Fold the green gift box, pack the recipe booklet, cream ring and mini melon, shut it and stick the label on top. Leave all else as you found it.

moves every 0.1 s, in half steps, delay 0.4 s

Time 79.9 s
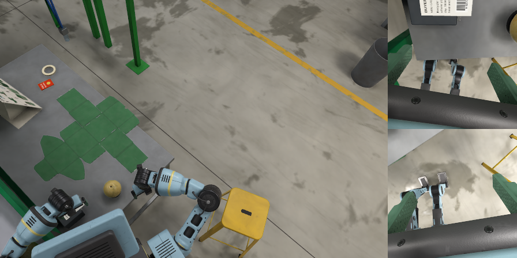C562 R472859342500600500584500555110e545794321 L388860317500600500584500555110e346817254

hold
R512494488494502492500
R533486471485506481500
R544480460479510473500
R548478456479510471500
R548478456479510471500
R550478456477510469500
R548478458477510469500
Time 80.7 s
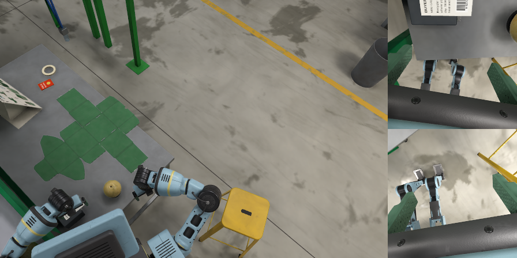C562 R476857339509599493585496553110e545793320 L388860317500600500584500555110e346817254

R546476458477510471500
R546476458477510471500
R548476456477508469500
R533482467483506477500
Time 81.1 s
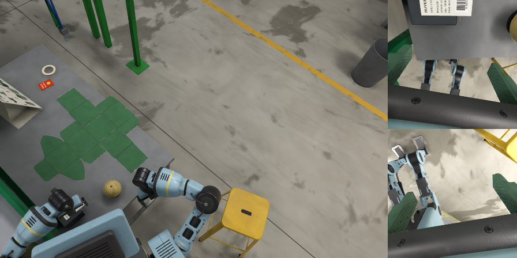C562 R486853330527594478587486548110e543790318 L388860317500600500584500555110e346817254

R515490487
hold
hold
R498502500502502500500
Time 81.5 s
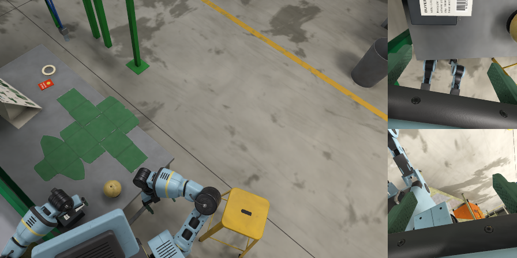C562 R497847320546579460585474545110e542788316 L388860317500600500584500555110e346817254

R494504500506514496500
R488506500510526492500
R484506501510532492500
R482506501512534492500
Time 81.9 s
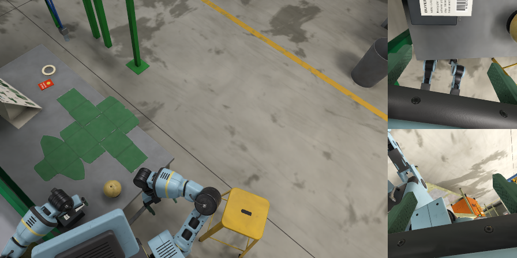C562 R498846319547578458585473545110e542787316 L388860317500600500584500555110e346817254

R484506501512534492500e500500502
R484506499512534492500e508510508
R484506501512532494500e504506504
R484506501512532492500e502504502
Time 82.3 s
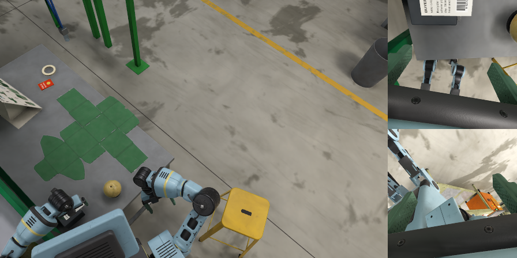C562 R495847319542578455591466525110e541785315 L388860317500600500584500555110e346817254

R482506501512532492500e506510506
R482508501512534492500e510514510
R484508501512534492500e510514508
R484506501512532492500e504504502
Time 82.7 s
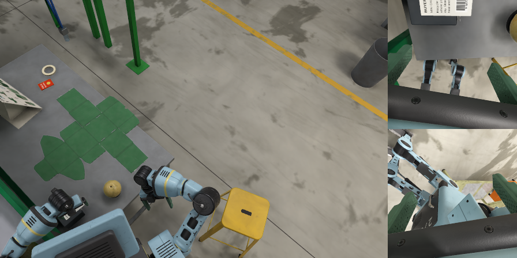C562 R492849320535581453592460499110e541786315 L388860317500600500584500555110e346817254

R484506501512532492500e504504500
R484506501512532492500e506506502
R484508501512532492500e504504500
R484506503512534492500e504502500
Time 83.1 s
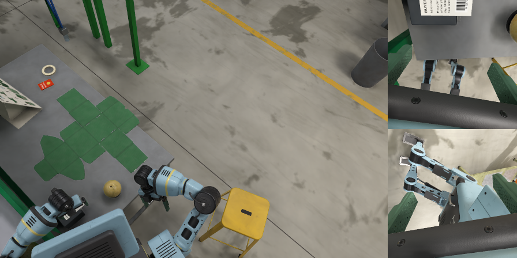C562 R488850320528583452585456473110e542788317 L388860317500600500584500555110e346817254

R484506503512534492500e508508504
R484506503512532494500e508512506
R484508503512532492500e506510506
R484506503512532492500e502502500
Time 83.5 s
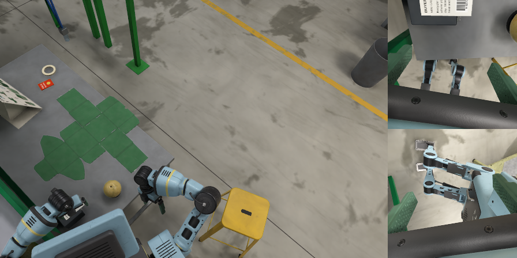C562 R485852320522586454575455452110e542789317 L388860317500600500584500555110e346817254

R484506503512532492500e502500500
R486506501510532494500e504504502
R492504502506520496500e504506504
hold
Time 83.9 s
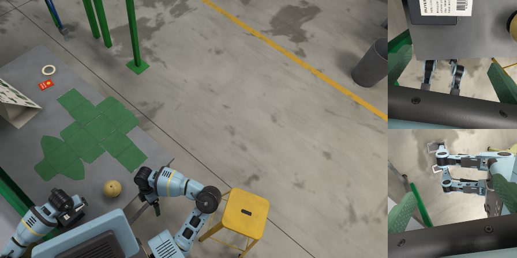C562 R481853321516589458555457429110e544790318 L388860317500600500584500555110e346817254

hold
hold
hold
B498498500
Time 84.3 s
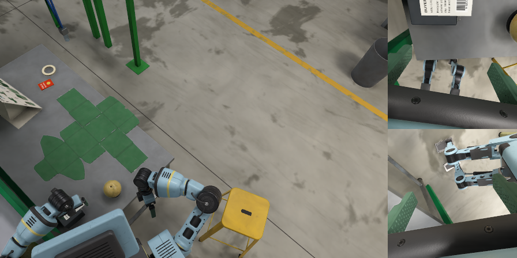C562 R478854321512591461540460417110e544791318 L388860317500600500584500555110e346817254

B496495500
B493493500
B491491500
B489488500
B487486500
B485484500
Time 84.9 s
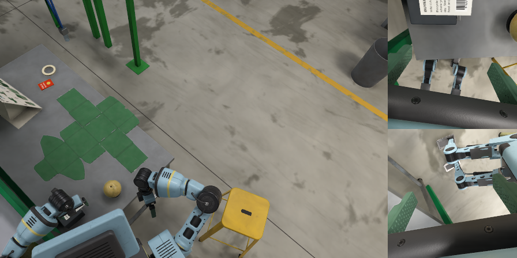C562 R479854321512591461540460418110e545791318 L389860317500600500584500555110e347817254

B483482500
B481479500
B480477500
B478475500
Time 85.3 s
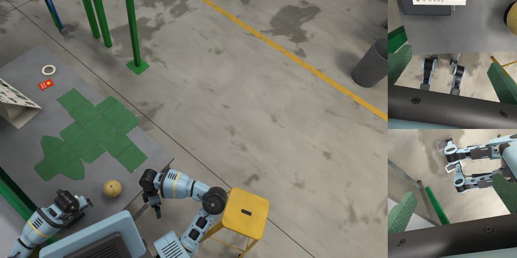C562 R486854320512591461540460418110e552791317 L396860316500600500584500555110e353817253

B476474500
B474472500
R500500498 B472471500
B471469499
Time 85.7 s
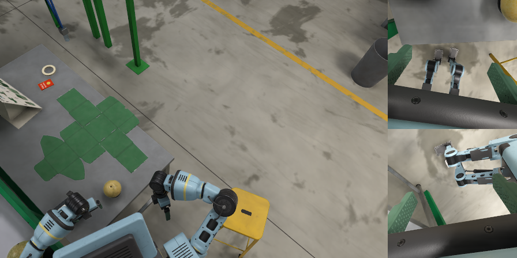C562 R498854318512591461540460418110e564791315 L408860314500600500584500555110e365817251

B470467499
B469466500
B467464500
B466463500
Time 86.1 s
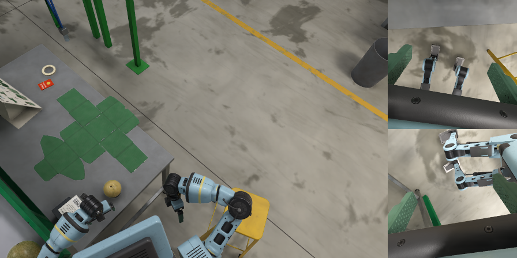C562 R514854315512591461540460418110e580791312 L424860311500600500584500555110e381817248

B465463500
B465462500
B464461500
B463460500
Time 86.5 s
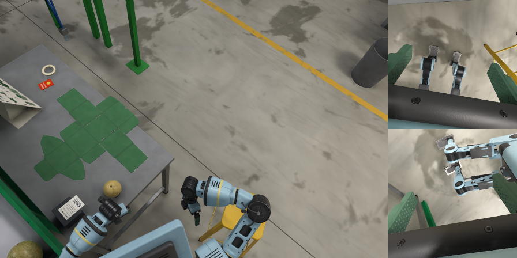C562 R533854312512591461540460418110e599791309 L443860308500600500584500554110e401817245

B463460500
B463459500
B463459500
B462460499
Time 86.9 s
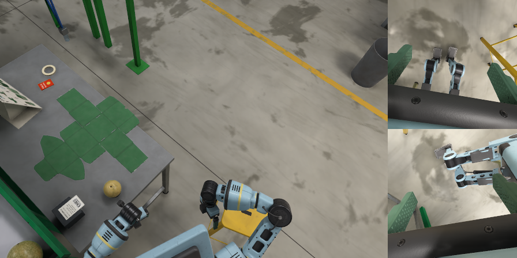C562 R553854309512591461540460418110e622791305 L463860305500600500584500554110e423817241

B462460499
B463460500
B464460500
B464461500
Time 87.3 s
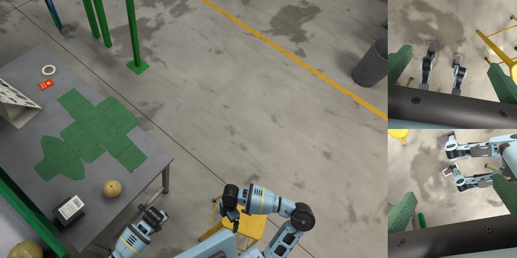C562 R576854305512591461540460418110e645791302 L486860301500600500584500554110e447817237

B465462500
B465462500
B466463500
B467464500
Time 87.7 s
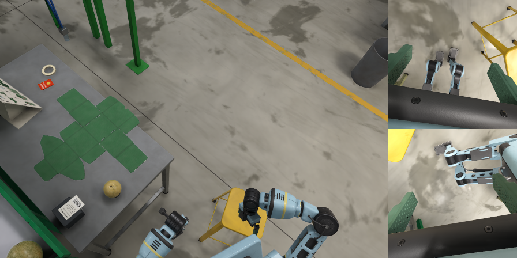C562 R603854300512591461540460417110e669791297 L513860296500600500584500554110e470817234

B468466500
B470467500
B471468500
B472470500
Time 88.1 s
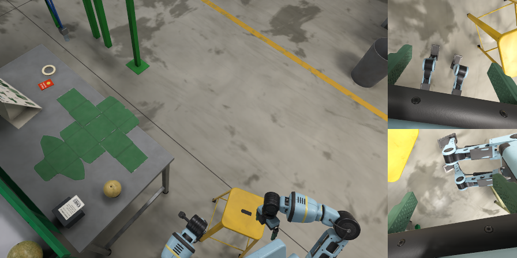C562 R622854297512591461540460417110e691791294 L532860293500600500584500554110e492817230

B474472500
B475473499
B477475499
B479477500
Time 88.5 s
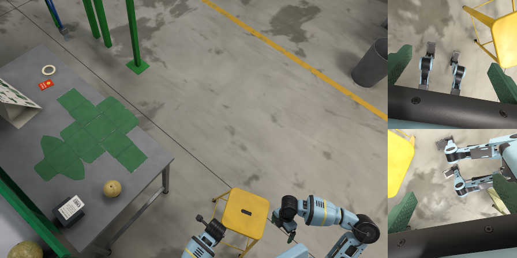C562 R644854294512591461540460417110e710791291 L554860289500600500584500554110e512817227

B481479500
B482481500
B485484500
B487486500
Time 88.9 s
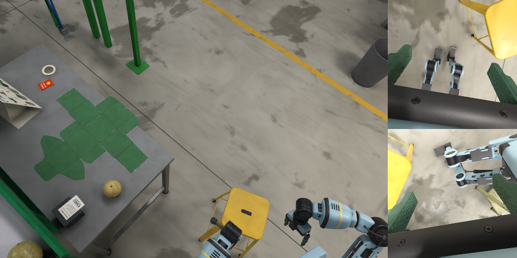C562 R659854291512591461540460417110e726791288 L568860287500600500584500554110e528817224

B489488500
B491490500
B493492500
B495495500
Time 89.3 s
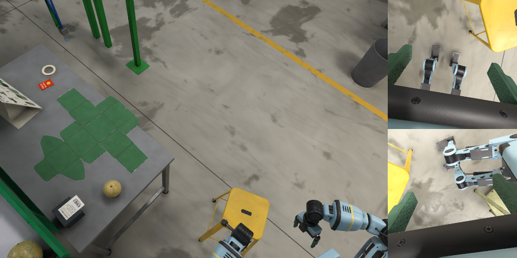C562 R672854289511591461540460417110e737791286 L582860285500600500584500554110e539817222

hold
B499499500
B499497502
B499493504
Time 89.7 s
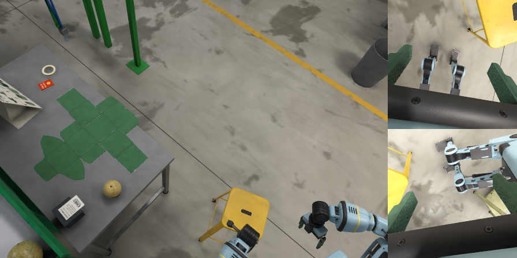C562 R677854288511591461540460417110e743791285 L587860284500600500584500554110e545817221

B499490506
B498486507
B497483509
B497480511
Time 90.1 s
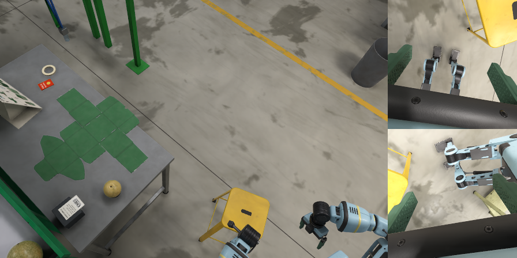C562 R678854288512591461540460417110e744791285 L588860284500600500584500554110e546817221

B496478512
B496475514
B496472515
B496470517
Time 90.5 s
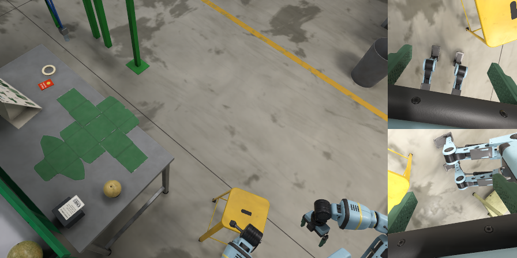C562 R681854290512591461541460418110e747791289 L591860284500600500583500556110e550817221

B495468518
B495466519
B495464520
B494463521
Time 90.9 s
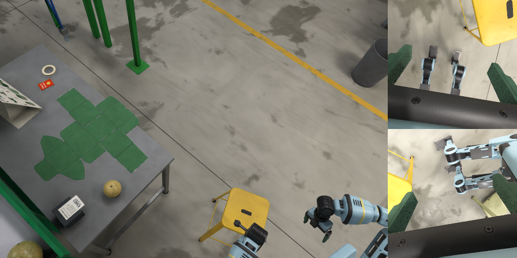C562 R686854295514591462544460420110e752791297 L596860286500600500581500559110e558817221

B494462521
B494461522
B494460522
B494461522
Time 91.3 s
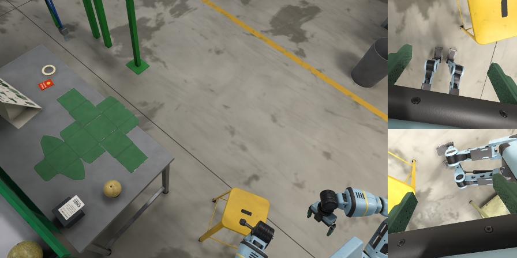C562 R693854303516591463549460423110e759791308 L604860288500600500577500564110e570817221

B495461522
R500500500 B495461522
B494461521
B494463521
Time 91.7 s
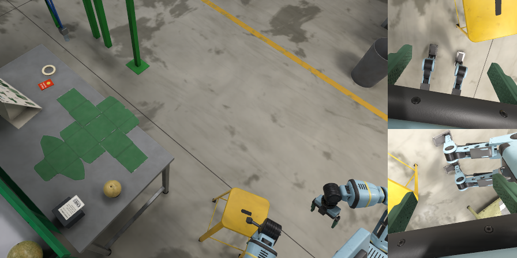C562 R700854311518591464554460426110e766791321 L612860291500600500573500568110e583817222

B495464520
B495466519
B495467518
B495470517
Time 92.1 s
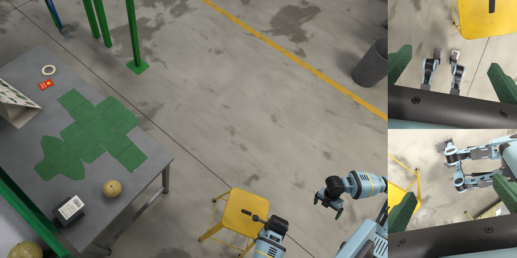C562 R708854322521591465559460430110e772791335 L621860296500600500568500573110e596817224

B496472516
B496474514
B497477513
B497480511
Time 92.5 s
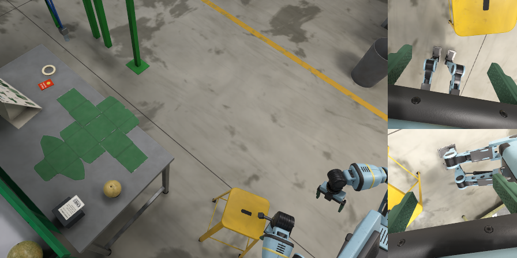C562 R713854331523591467563460434110e777791348 L629860299500600500563500577110e607817226

B497483509
B498486508
B498490506
B499493504
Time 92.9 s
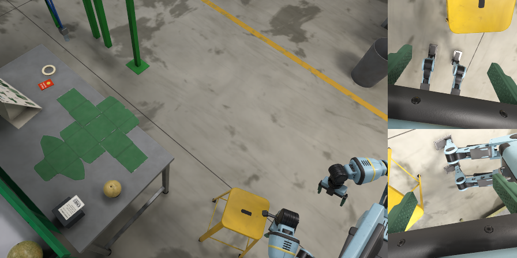C562 R717854338524591468566460436110e780791357 L634860303500600500560500580110e616817229

B499496502
hold
B500498501
B501496502
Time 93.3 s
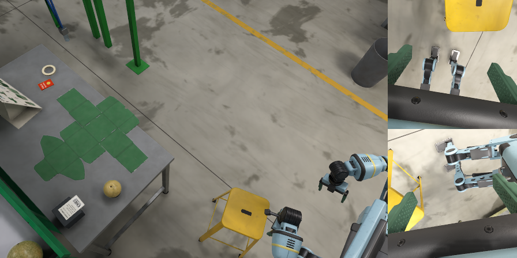C562 R719854342525591468567460438110e781791363 L637860305500600500558500581110e620817230

B501492504
B500490505
B500487506
B500485507
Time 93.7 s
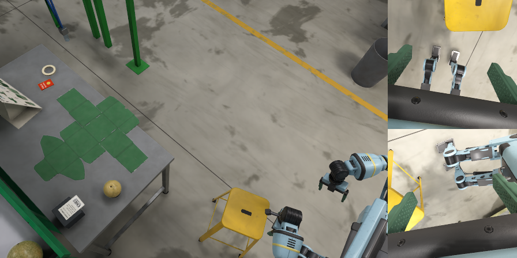C562 R719854342525591468568460438110e781791364 L637860305500600500558500582110e621817231

B501483509
B501481510
B501479511
B500477511
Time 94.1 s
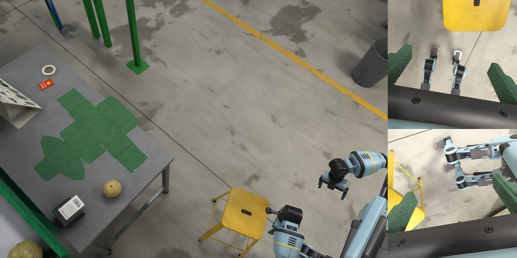C562 R720854345526591469569460439110e782791368 L639860307500600500557500583110e623817232

B501475512
B501473513
B501471515
B501469516
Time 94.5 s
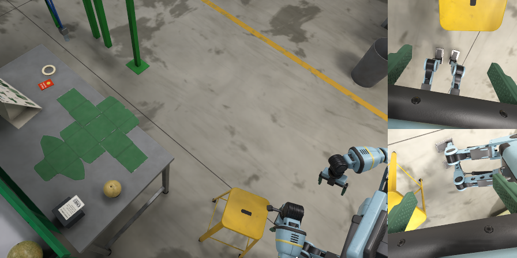C562 R721854351527591470570460441110e782791376 L641860310500600500554500584110e628817236

B501467516
B502466517
B502465518
B502464518
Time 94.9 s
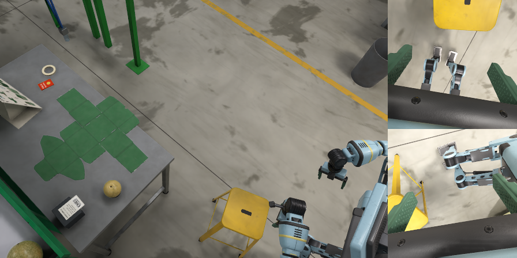C562 R723854360528591471573460444110e783791387 L644860316500600500551500586110e635817241

B501463518
B501462519
B502461520
B502460520
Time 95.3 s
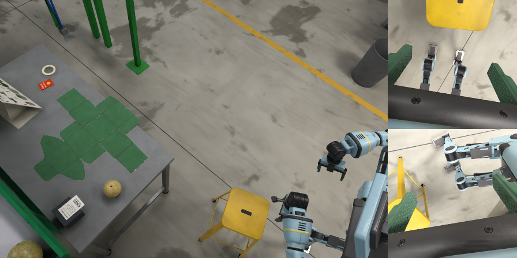C562 R724854371529591472575460448110e783791401 L648860323500600500546500589110e642817247

B502459520
B502460520
B502460520
B502459520
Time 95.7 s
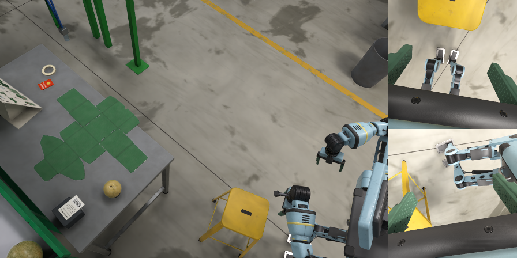C562 R726854384531591474578460452110e782791417 L652860331500600500541500591110e651817255

B502460520
B501460520
B501460520
B502461519
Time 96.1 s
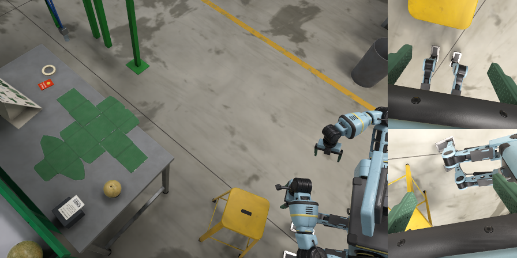C562 R726854397532591476581460457110e781791434 L656860341500600500535500594110e659817265

B502462519
B502463519
B501464518
B501465517
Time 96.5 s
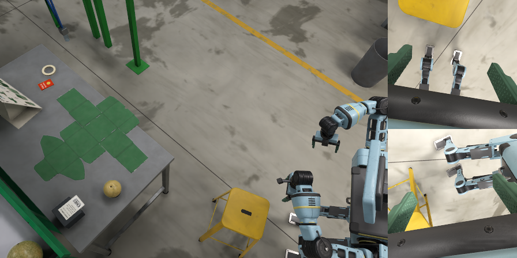C562 R726854411534591478583460462110e778791451 L659860350500600500530500595110e667817274

B501467517
B502468516
B502470515
B501471514
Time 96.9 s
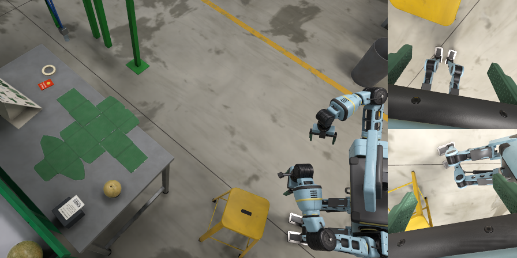C562 R724854423535591480585460467110e775791466 L661860359500600500524500597110e673817284

B501473514
B501475513
B501477512
B501479510
